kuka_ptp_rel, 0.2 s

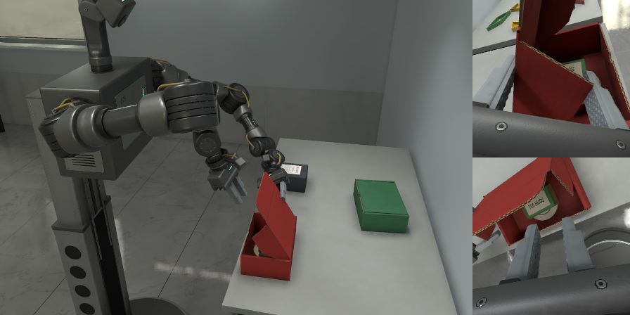R joints 110 17 -112 130 -66 -21 39, 475 -102 286, 41 14 -90, -26 -93 -26, 24. L joints 64 38 -111 79 13 37 -149, 554 100 149, 11 -97 -22, -86 2 -51, 66. Torso joints 845. Base. Camera 655 -1097 935, -17 87 -46, 98 18 -2

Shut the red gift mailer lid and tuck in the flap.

R: PTP_REL {A1 -2.79, A2 5.06, A3 5.36, A4 -5.29, A5 4.76, A6 4.32, A7 3.94}
L: PTP_REL {A1 -0.19, A2 0.05, A3 -0.02, A4 -0.10, A5 0.16, A6 0.13, A7 -0.13}
L: GRIP(56.5)
SET_torso({t1 1.7})
